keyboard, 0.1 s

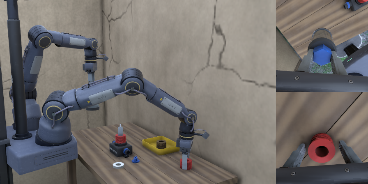R 219 565 1294, -1 100 0, -28 0 -96, 76. L -267 248 1677, 0 100 0, -8 0 -100, 37. Base. Camera 589, 0 18 98, 100 1 0

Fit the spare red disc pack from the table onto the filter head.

R> x28 L> x10
